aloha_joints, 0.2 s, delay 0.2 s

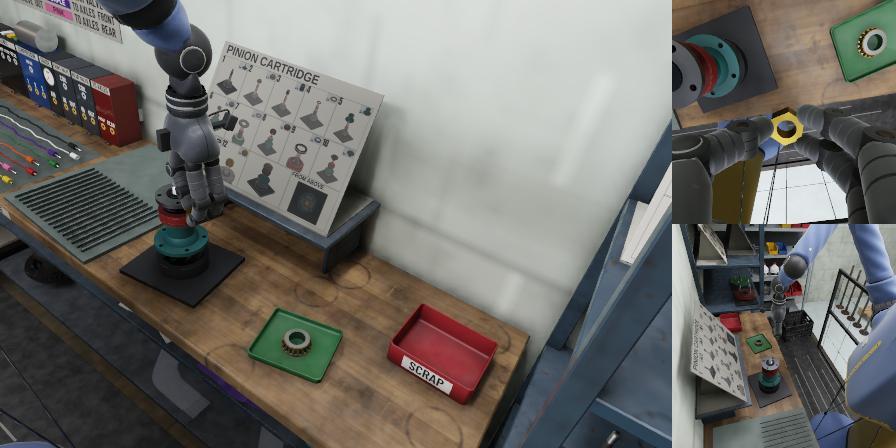R joints 147 15 -130 125 -42 33 -97, 571 -14 262, -1 1 -100, 38 -93 -1, 20, tips 0 -21 176, 15 21 177, -15 21 178. Torso joints 672. Base. Camera 528 -716 744, 33 74 -59, 94 -33 11
[2.557, 0.269, -2.272, 2.186, -0.732, 0.584, -1.700, 0.13, 0.000, -0.021, 0.176, 0.015, 0.021, 0.177, -0.015, 0.021, 0.178, 0.672, 0.000, 0.000, 0.000]

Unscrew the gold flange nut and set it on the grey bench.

[2.422, 0.301, -2.310, 2.226, -0.769, 0.415, -1.067, 0.03, 0.000, 0.002, 0.165, 0.015, 0.004, 0.171, -0.015, 0.002, 0.170, 0.672, 0.000, 0.000, 0.000]
